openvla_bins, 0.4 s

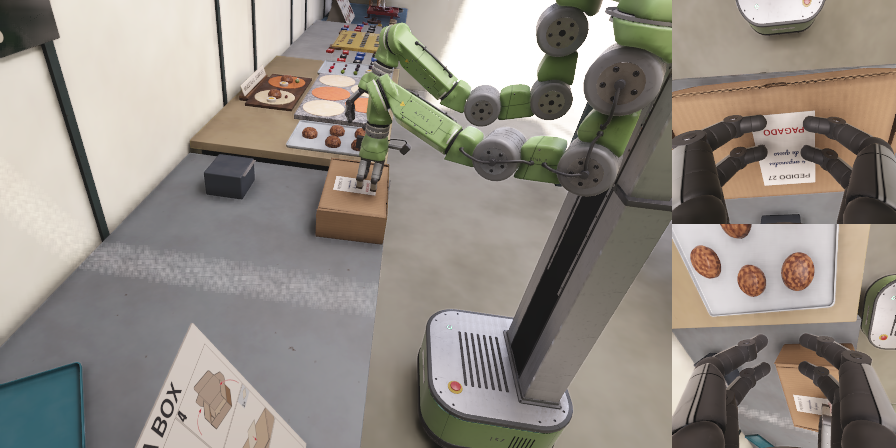R 72 -316 1350, -38 79 48, 90 44 -3, 34, tips 19 -25 147, 18 25 147, -18 25 147, -18 -25 146. L 90 -108 1199, -9 81 59, -24 55 -80, 35, tips 18 26 131, 18 -25 131, -18 -25 131, -18 27 132. Base. Camera 697, 7 -81 -58

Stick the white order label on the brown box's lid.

129 128 128 128 128 128 70 128 128 128 128 128 128 128 128 128 128 128 128 185 132 125 135 93 141 81 128 128 128 128 128 128 128 128 128 128 126 127 128 128 128
